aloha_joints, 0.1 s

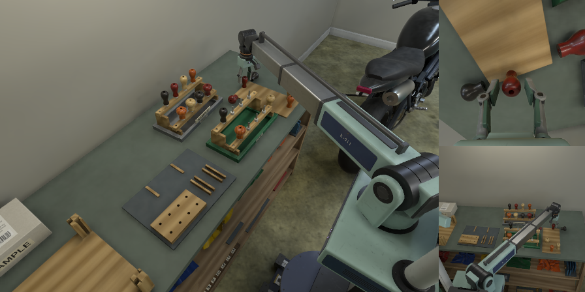R joints 32 88 226 226 0 -88 -12, 822 -483 918, 0 0 -100, 34 94 0, 50. Torso joints 685. Base. Camera 210 593 1732, 40 -55 -74, -81 -58 -1
[0.559, 1.538, 0.226, 0.226, 0.000, -1.541, -0.216, 0.52, 0.685, 0.000, 0.000, 0.000]

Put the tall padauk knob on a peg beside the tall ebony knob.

[0.559, 1.539, 0.226, 0.226, 0.000, -1.541, -0.216, 0.10, 0.685, 0.000, 0.000, 0.000]
